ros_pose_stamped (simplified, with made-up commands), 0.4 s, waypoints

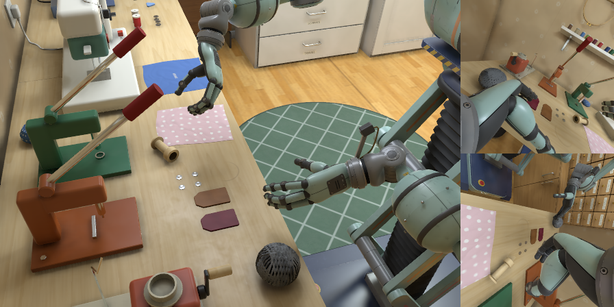R 612 -262 155, 77 11 -64, -38 87 -31, 52, tips 15 13 124, 21 80 126, 4 80 125, -12 81 122. L 455 -20 87, 51 -75 -43, -82 -57 0, 96, tips 15 13 123, 21 -102 125, 4 -106 125, -12 -107 121. Camera 746 570 733, -21 -72 -67, -96 28 0
right_pose: {position: {x: 0.6118, y: -0.2625, z: 0.1547}, orientation: {x: -0.247, y: 0.870, z: -0.059, w: 0.423}}
right_gripper: {position: 0.0518}
right_thumb: {thumb_x: 0.0152, thumb_y: 0.0133, thumb_z: 0.1241}
right_index: {index_x: 0.0210, index_y: 0.0798, index_z: 0.1255}
right_middle: {middle_x: 0.0041, middle_y: 0.0803, middle_z: 0.1253}
right_ring: {ring_x: -0.0124, ring_y: 0.0811, ring_z: 0.1217}
left_pose: {position: {x: 0.4547, y: -0.0197, z: 0.0866}, orientation: {x: 0.748, y: -0.391, z: 0.474, w: 0.250}}
left_gripper: {position: 0.0960}
left_thumb: {thumb_x: 0.0153, thumb_y: 0.0127, thumb_z: 0.1228}
left_index: {index_x: 0.0208, index_y: -0.1017, index_z: 0.1255}
left_middle: {middle_x: 0.0043, middle_y: -0.1063, middle_z: 0.1250}
left_ring: {ring_x: -0.0124, ring_y: -0.1069, ring_z: 0.1214}

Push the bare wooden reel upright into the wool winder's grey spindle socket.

right_pose: {position: {x: 0.6321, y: -0.2681, z: 0.1180}, orientation: {x: 0.094, y: 0.970, z: 0.053, w: 0.219}}
right_gripper: {position: 0.0520}
right_thumb: {thumb_x: 0.0152, thumb_y: 0.0125, thumb_z: 0.1244}
right_index: {index_x: 0.0209, index_y: 0.0800, index_z: 0.1256}
left_pose: {position: {x: 0.4545, y: -0.0197, z: 0.0867}, orientation: {x: 0.748, y: -0.391, z: 0.474, w: 0.251}}
left_thumb: {thumb_x: 0.0154, thumb_y: 0.0126, thumb_z: 0.1230}
left_index: {index_x: 0.0215, index_y: -0.1055, index_z: 0.1245}
left_middle: {middle_x: 0.0044, middle_y: -0.1063, middle_z: 0.1250}
left_ring: {ring_x: -0.0129, ring_y: -0.1064, ring_z: 0.1212}
